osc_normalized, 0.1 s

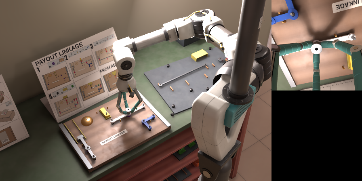R 511 -98 57, 0 1 -100, 88 48 0, 19, tips 0 -17 200, 13 8 200, -14 7 199. Base. Camera -371 800 1395, 49 -53 -70, -76 -65 -4

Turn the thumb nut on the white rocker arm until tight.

[-0.003, -0.001, 0.002, 0.001, 0.001, -0.089, 0.95, 0.000, 0.000, 0.000, 0.000, 0.000, 0.000, 0.000, 0.000, 0.000, 0.000, 0.000, 0.000]
